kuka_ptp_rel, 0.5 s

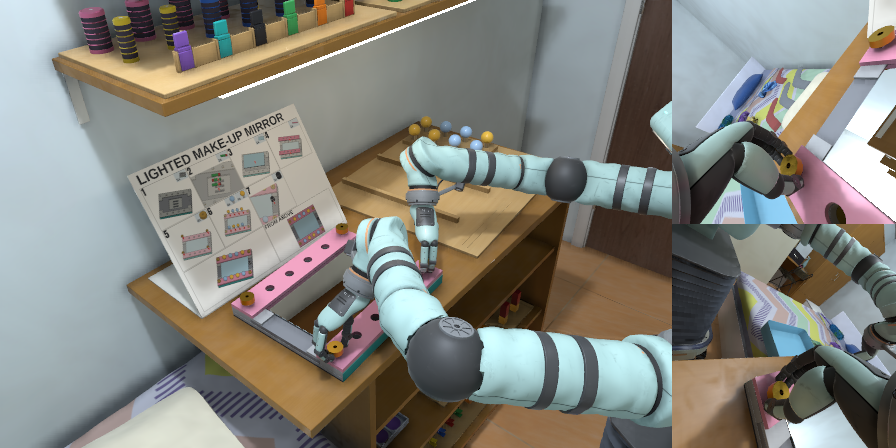R joints 102 21 -47 46 141 -116 -35, 606 38 51, 0 0 -100, -53 85 0, 23, tips 13 22 104, 17 57 105, 4 57 105. L joints 111 69 -88 94 118 -128 169, 618 324 51, 0 0 -100, -23 -97 0, 23, tips 13 -21 105, 18 -58 105, 3 -57 105. Torso joints 97. Base. Camera 180 838 754, 53 -64 -56, -79 -61 -5

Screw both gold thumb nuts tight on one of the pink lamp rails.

R: PTP_REL {A1 -3.90, A2 5.53, A3 -0.57, A4 13.20, A5 -9.03, A6 13.48, A7 11.45}
R: GRIP(5.7)
R: SET_thumb({thumb_x 0.9, thumb_y 6.6, thumb_z -1.9})
R: SET_index({index_x 0.3, index_y -4.8, index_z -1.2})
R: SET_middle({middle_x -0.1, middle_y -3.9, middle_z -1.3})
L: PTP_REL {A1 -5.43, A2 4.34, A3 6.97, A4 6.36, A5 -11.04, A6 7.61, A7 -17.05}
L: GRIP(6.3)
L: SET_thumb({thumb_x 0.5, thumb_y -9.2, thumb_z -3.0})
L: SET_index({index_x -0.7, index_y 7.7, index_z -1.8})
L: SET_middle({middle_x 0.0, middle_y 4.9, middle_z -0.7})
